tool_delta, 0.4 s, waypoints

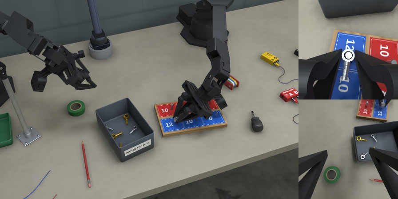R -193 661 766, 51 82 27, 44 2 -90, 66. L 83 803 732, -60 77 -19, -30 1 95, 20. Camera 846, -1 70 71, 100 1 0

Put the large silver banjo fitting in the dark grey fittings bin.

R500500500500501501500 L551497480501500499491
